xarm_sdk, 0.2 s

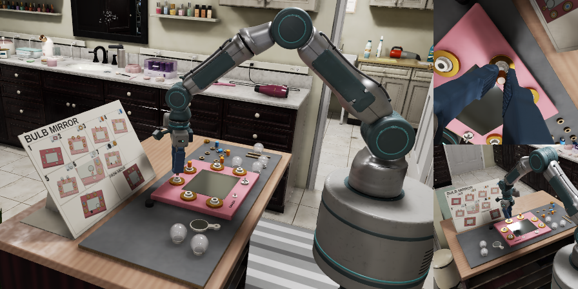R 535 362 84, 4 -2 -100, 86 -51 4, 13. Base. Camera -321 1061 609, 65 -67 -37, -70 -71 6
arm.set_servo_cartesian([534.7, 362.2, 83.7, 177.5, -0.3, 59.1])
arm.set_gripper_position(125)
base.move(0.0, 0.0, 0.0)

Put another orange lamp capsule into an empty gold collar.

arm.set_servo_cartesian([534.9, 363.1, 82.3, 177.6, -0.4, 59.2])
arm.set_gripper_position(75)
